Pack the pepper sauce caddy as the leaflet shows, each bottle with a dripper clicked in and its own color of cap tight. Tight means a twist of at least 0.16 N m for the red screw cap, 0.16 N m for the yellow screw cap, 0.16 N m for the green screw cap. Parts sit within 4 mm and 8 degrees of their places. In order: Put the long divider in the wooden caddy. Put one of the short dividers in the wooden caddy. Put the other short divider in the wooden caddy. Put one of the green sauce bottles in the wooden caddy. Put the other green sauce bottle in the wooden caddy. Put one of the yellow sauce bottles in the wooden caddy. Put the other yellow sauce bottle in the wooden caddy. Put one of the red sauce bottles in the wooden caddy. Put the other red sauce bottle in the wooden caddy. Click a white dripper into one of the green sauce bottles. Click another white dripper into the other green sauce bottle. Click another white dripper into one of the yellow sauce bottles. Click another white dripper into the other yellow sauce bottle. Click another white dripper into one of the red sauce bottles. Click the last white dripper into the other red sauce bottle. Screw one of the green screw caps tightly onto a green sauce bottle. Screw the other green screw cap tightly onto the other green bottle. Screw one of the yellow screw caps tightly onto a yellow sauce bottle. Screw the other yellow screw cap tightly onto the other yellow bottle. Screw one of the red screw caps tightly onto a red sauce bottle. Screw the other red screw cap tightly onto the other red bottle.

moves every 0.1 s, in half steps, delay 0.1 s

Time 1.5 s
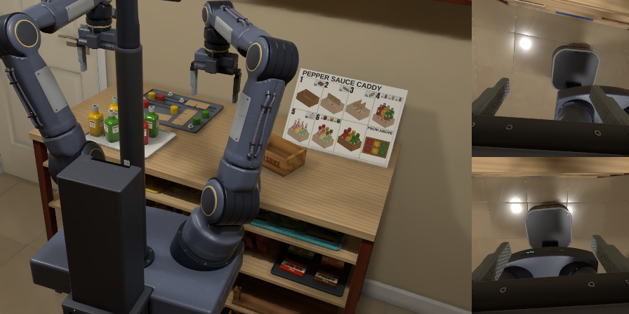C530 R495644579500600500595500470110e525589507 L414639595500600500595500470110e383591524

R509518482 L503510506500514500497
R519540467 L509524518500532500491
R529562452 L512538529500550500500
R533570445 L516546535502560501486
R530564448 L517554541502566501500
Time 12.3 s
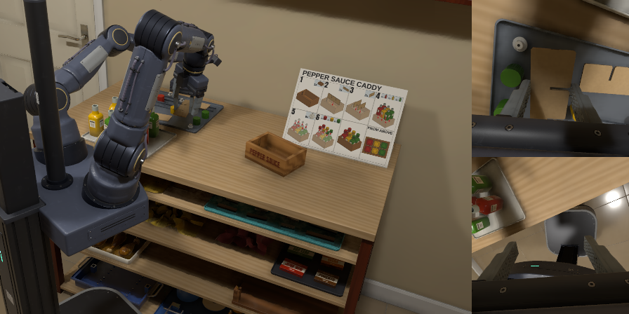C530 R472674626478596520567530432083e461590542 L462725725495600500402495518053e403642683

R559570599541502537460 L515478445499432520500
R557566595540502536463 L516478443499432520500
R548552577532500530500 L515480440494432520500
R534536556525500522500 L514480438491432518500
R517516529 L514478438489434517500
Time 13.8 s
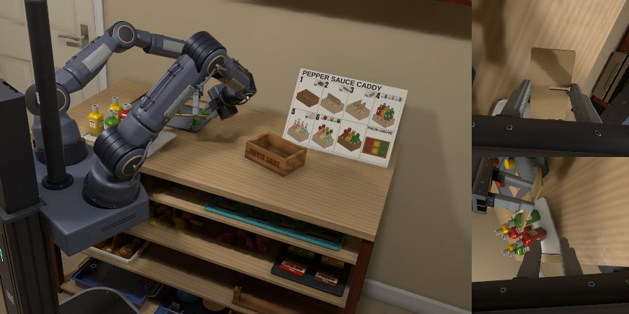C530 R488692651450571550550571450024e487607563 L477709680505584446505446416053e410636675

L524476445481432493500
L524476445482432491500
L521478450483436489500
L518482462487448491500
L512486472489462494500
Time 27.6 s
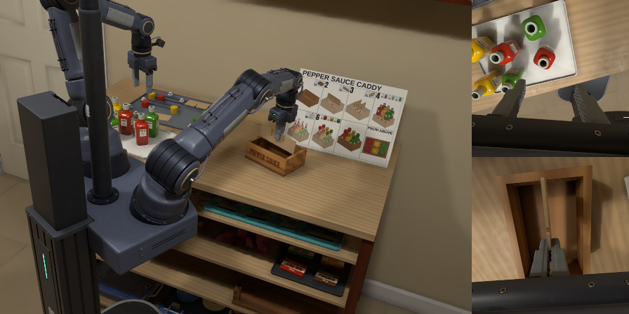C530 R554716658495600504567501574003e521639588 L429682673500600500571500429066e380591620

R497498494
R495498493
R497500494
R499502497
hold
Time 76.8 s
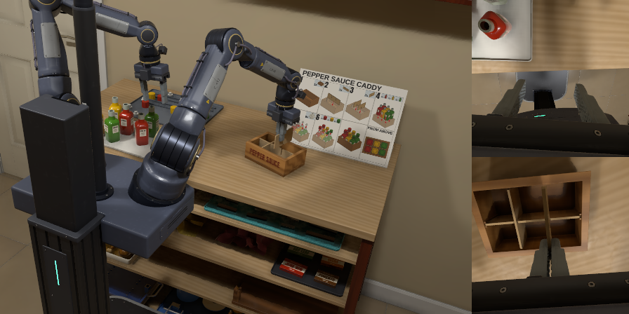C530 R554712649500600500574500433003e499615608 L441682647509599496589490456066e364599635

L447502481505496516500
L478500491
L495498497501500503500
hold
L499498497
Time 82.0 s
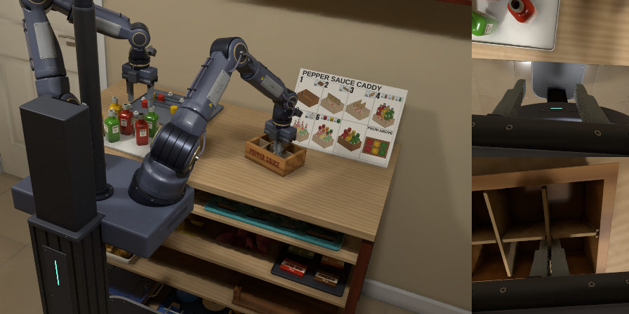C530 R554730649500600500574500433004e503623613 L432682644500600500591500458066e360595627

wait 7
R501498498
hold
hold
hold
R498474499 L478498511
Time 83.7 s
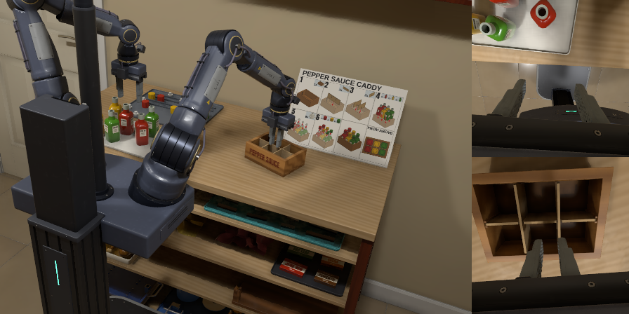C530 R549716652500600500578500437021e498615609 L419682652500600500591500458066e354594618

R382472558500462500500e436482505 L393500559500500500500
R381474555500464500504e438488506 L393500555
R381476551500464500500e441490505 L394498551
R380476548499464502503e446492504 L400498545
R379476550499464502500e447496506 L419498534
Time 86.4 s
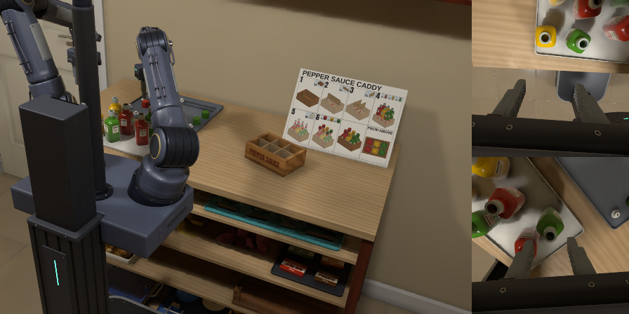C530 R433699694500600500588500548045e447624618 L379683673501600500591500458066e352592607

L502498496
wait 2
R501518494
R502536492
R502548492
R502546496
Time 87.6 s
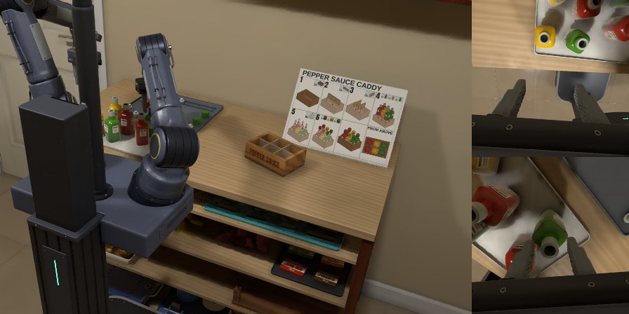C530 R434713693500600500588500548045e446627620 L380683673501600500591500458066e352592607

R502496496500500500460
R502496496500500500460
R501498498500500500460
hold
R501498498500500500460
R502498496
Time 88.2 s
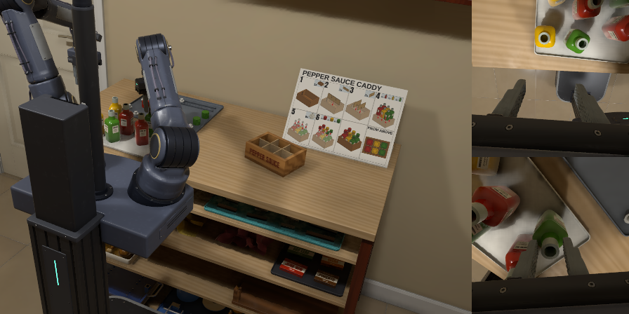C530 R434712693500600500588500548026e446627620 L380683673501600500591500458066e352592607

hold
hold
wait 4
R501470498
R502438496
R504400497
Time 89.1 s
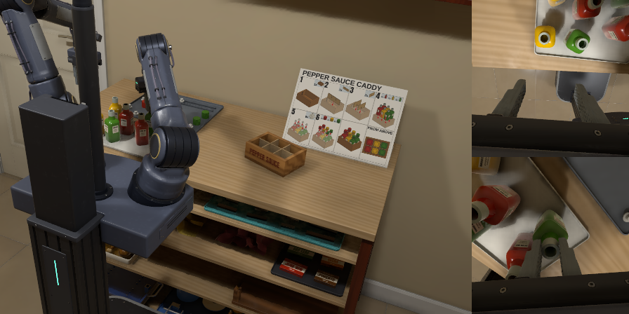C530 R434709693500600500588500548022e446627620 L380683673501600500591500458066e352592607

R513384496
R548394491500504500500e525462479
R585424484500508500500e539458477
R616456477500510500500e552458478
R630478475500512500500e559462479
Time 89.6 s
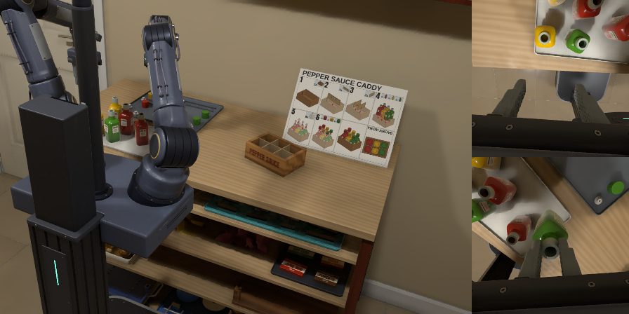C530 R445686691500600500589500545022e452617614 L379683673501600500591499458066e352591607

R631490474500512500500e557470482
R630490471500512500500e557474482
R629490468500512500500
R628488467500512500500
R630488466500512500500
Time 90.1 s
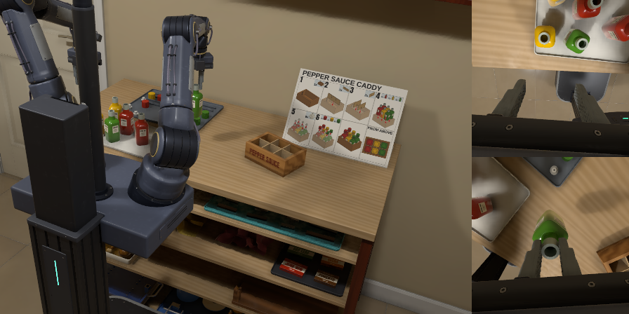C530 R479683685500600500594500535022e467609609 L380683673501600500591499458066e352592607

R629488464500510500500
R627490460500510500500
R627490460501512498500e548498489
R628490458501512498500
R624490456500512500500
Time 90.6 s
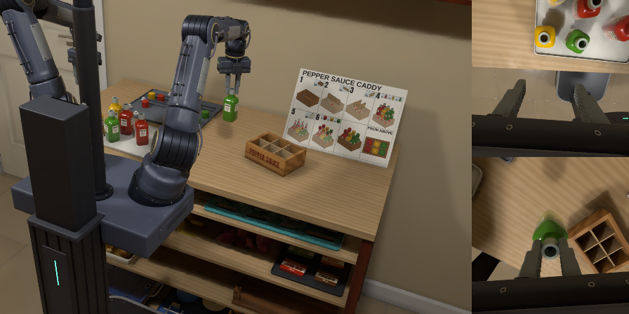C530 R512681676500600500597500526022e482606605 L380683673501600500591500458066e352592607

R625488455500512500500
R626490453500512500500
R622490451500512500500
R624490448501512498500
R619490449501512498500
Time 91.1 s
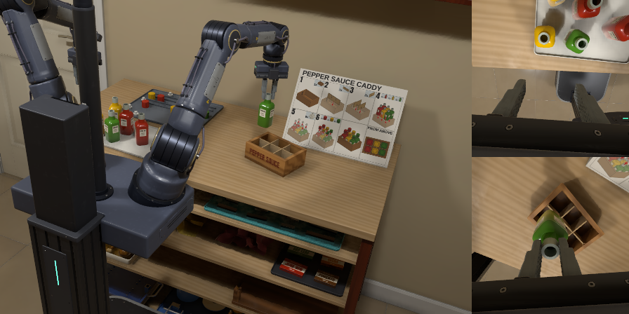C530 R544679664499600500599501515022e497608602 L380683673501600500591500458066e352592607

R614490449500512500500e555532502
R591492459500508500500
R563494470499506497500
R531494484
R510496494
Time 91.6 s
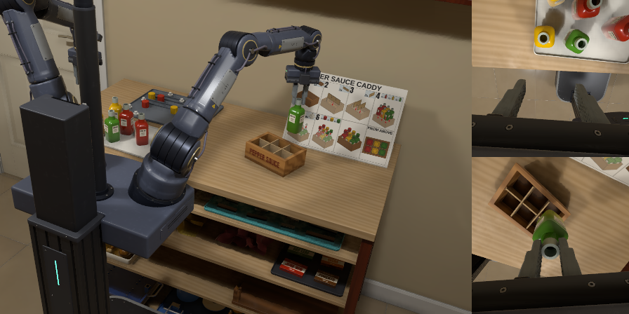C530 R568678654500600500600500507022e509614601 L380682673501600500591500458066e352592607

hold
hold
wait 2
R496496498
hold
hold
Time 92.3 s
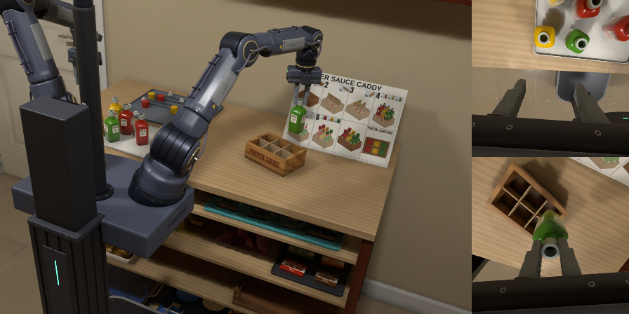C530 R568678654500600500600500507022e510615601 L380683673501600500591500458066e352592607

hold
R497526496
R496556498500502500500
R496580498
R499582497
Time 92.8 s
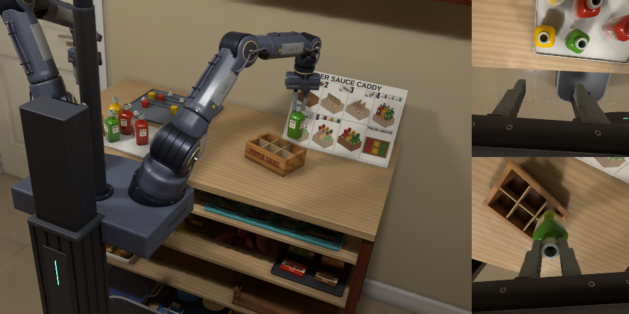C530 R568685654500600500600500507022e510615602 L380683673501600500591500458066e352592607

R499570497
R499548497
R499524497
hold
hold
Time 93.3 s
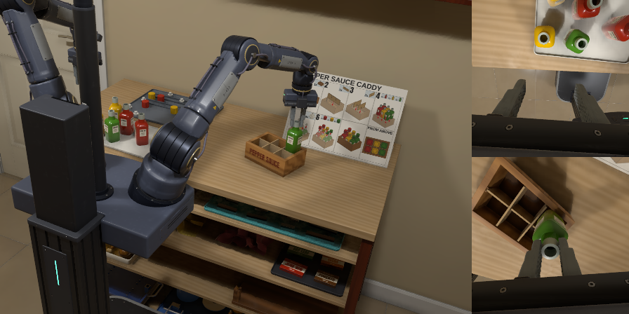C530 R568699654500600500600500506022e511619604 L380683673501600500591500458066e352592607

hold
R498516499
R498536499
R499548497
R499540497
R498532499
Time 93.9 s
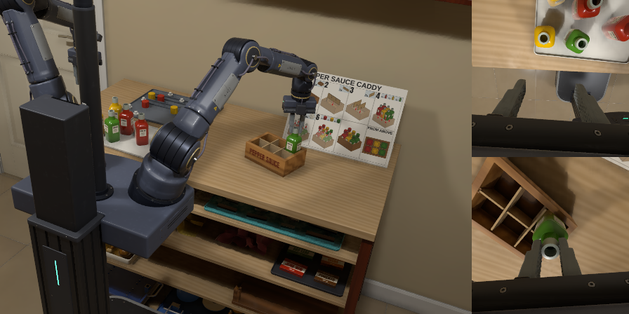C530 R568707654500600499600500506022e512621605 L380683673501600500591500458066e352592607

R498520499
R499510497
hold
hold
R499502497500500500518
hold
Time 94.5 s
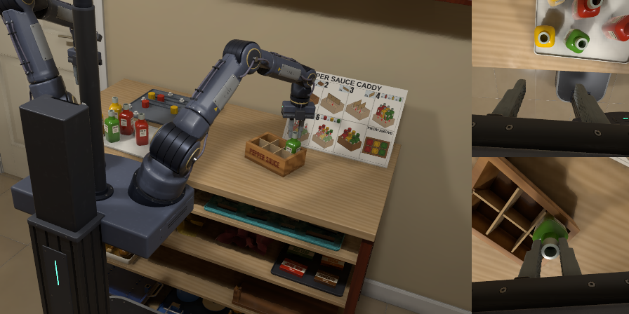C530 R568710654500600500600500507022e513622606 L380683673501600500591500458066e352592607

hold
hold
hold
hold
R499472497 L516506504500506500493
R495448493500502500500 L537516510500514500480
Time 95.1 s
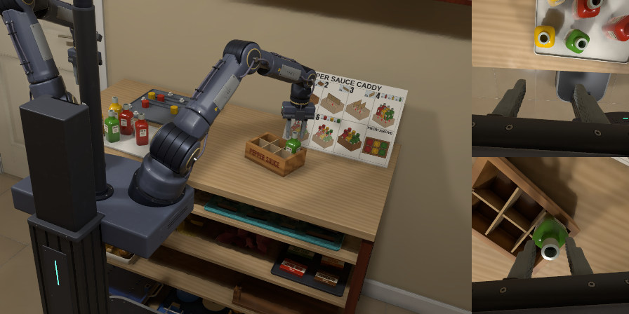C530 R568711654500600500600500507040e513622606 L380683673501600500591500458066e352592607

R475434469500508500500e471450474 L561526518500524500500
R454436440500516500500e453426455 L574534523500530500488
R439446418500522500500e446416438 L573542520500530500500
R433458409500526500500e448420426 L560548515501526498500
R430464405499526502500e450428418 L537548508
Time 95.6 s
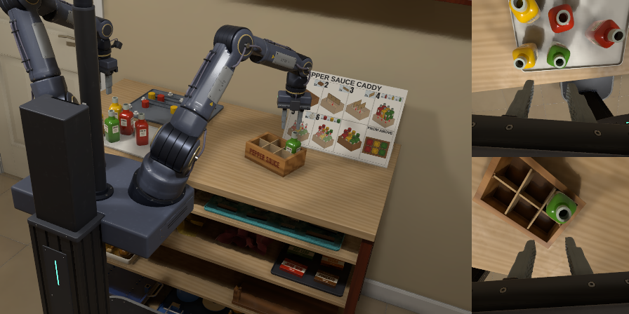C530 R560697644501600500600499497040e505608597 L395690678500600500580500441044e351596623

R428464404499526502500e452436410 L512542502
R426464403499528502500e455444400 L501524498
R426464403499528502500
R429464407500526500500 L499498497500502500500
R433466413499524502500
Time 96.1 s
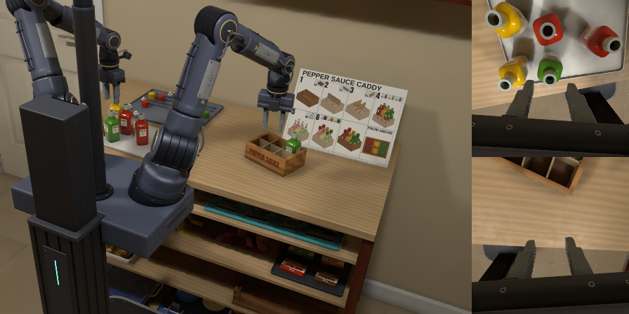C530 R542688620500600501596500473040e493591571 L400699679501600500577499436044e352600631

R443474427499520502500
R461482450497514501500
R480490474
hold
hold
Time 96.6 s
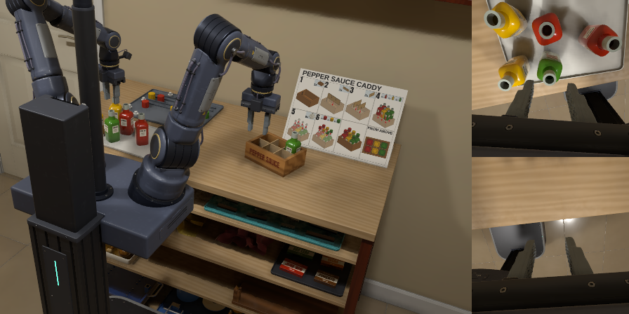C530 R530682604500600500591500459040e496590542 L400699679501600500576499435044e352600631

hold
hold
hold
L496500498
hold
hold
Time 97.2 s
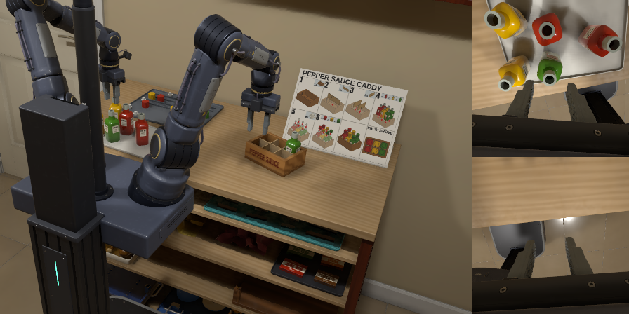C530 R530682604500600500591500459040e496590542 L399699679501600500576499435044e352600631

hold
L497516494
L495536493
L495546493
L496546495
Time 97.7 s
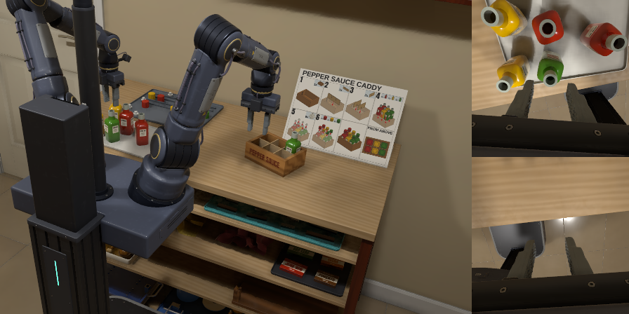C530 R530682604500600500591500459040e496590542 L399702679501600500576499435044e352601632

L497542496
L499536497502500501500
L501522498
hold
hold
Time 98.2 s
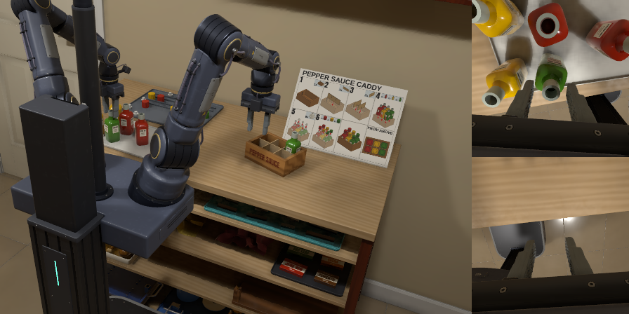C530 R530682604500600500591500459040e496590542 L398712678500600500576500435044e352604638

L499498497500500500460
L499498497500500500460
L498498499500500500460
hold
L499500497500500500463
L499500497e494504503
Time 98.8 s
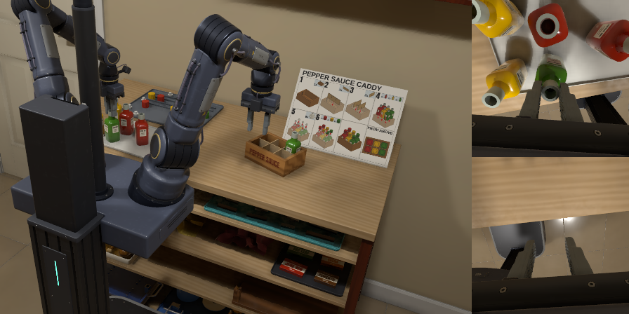C530 R530682604500600500591500459040e496590542 L398712678500600500576500435022e352604638

hold
hold
hold
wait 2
L499470497
L498436499
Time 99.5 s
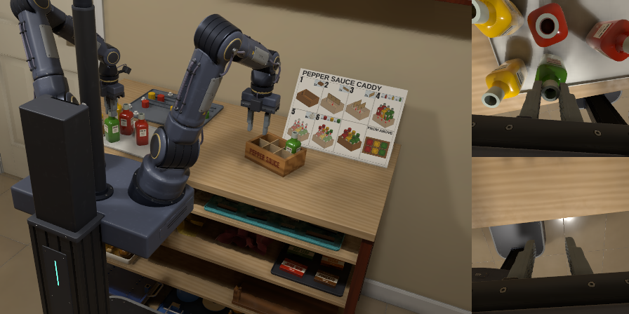C530 R530682604500600500591500459040e496590542 L398712678500600500576500435022e352604638

L500398500
L502376501500498500500
L509368514500490500500
R499500497 L522372532500480500500
L541402560500462500500
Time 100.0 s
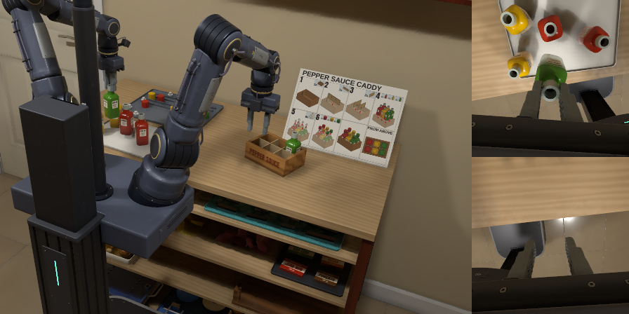C530 R530682604500600500591500459040e496590542 L399684680500600500579500439022e352597625

L559428585500446500500
L576460601500436500500
L583486600503434499500e566552602
L587508597503434499500
L584522586503438499500
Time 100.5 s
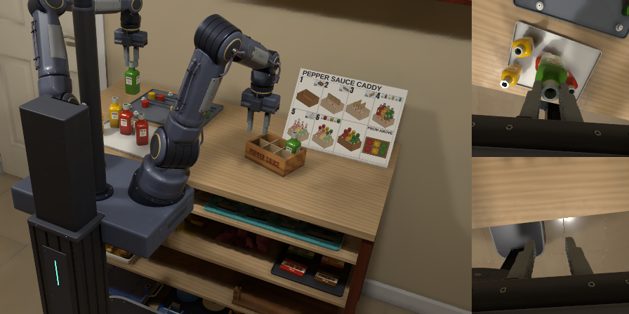C530 R530682604500600500591500459040e496591542 L417672703500600499599500485022e362605643

L570528568503450499500
L550524546503464499500
L526514525501480498500
hold
hold
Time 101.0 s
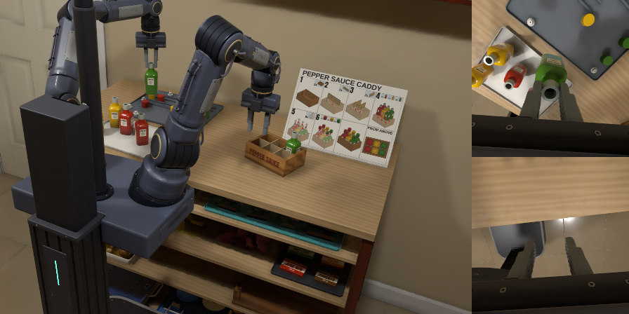C530 R530682604500600500591500459040e496591541 L431677717501600500598499518022e379616657

hold
hold
B500498494
B500494483
B501490469
B501487458
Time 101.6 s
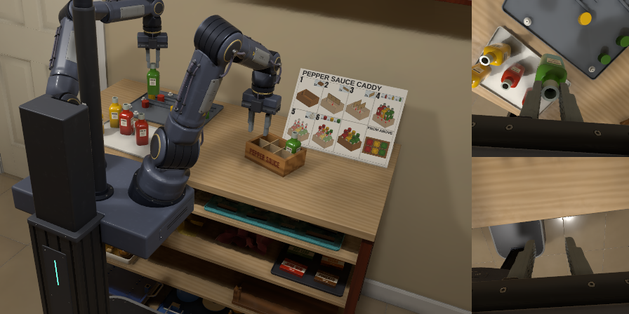C530 R531682602500600500590500457040e496591539 L434677716501600500599499516022e382616657

B500483446
B500480437
L500496496502500501500 B500477430
B500475424
B500474419
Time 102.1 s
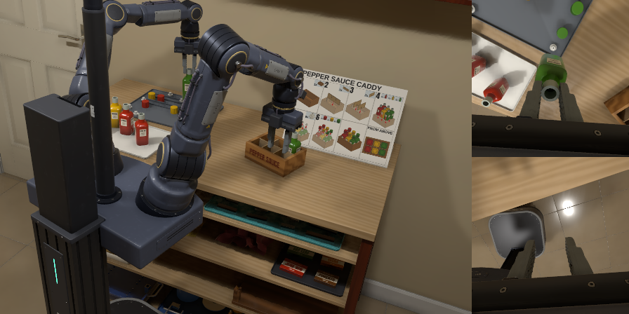C530 R546682575500600500580500440040e499591521 L473677706501600500600499496022e410616659

B500474419
B500474419
B500474421
B500477427
B500479435
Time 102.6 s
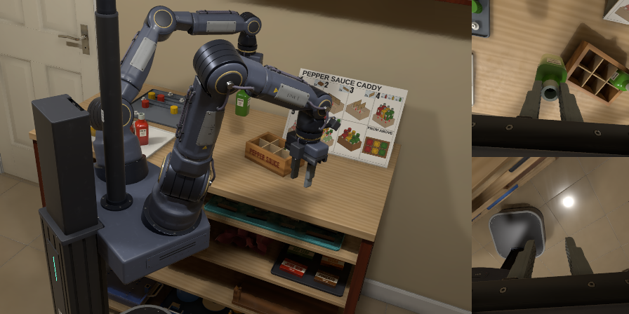C530 R557682532500600500560500420040e497591493 L525677678500600500595500468022e450616650

B500482445
B501485455
B501489466
B500493478
hold
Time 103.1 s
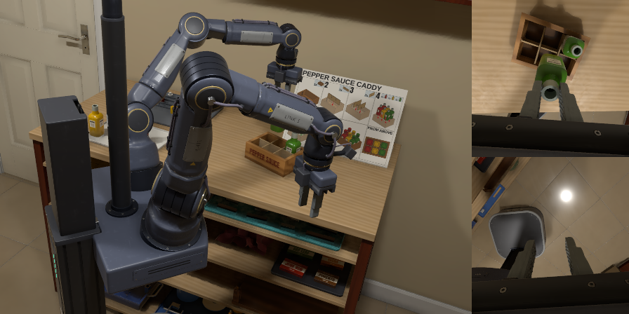C530 R558682502500600500544500410040e491591475 L553677652500600500587500451022e475616639

hold
hold
hold
hold
hold
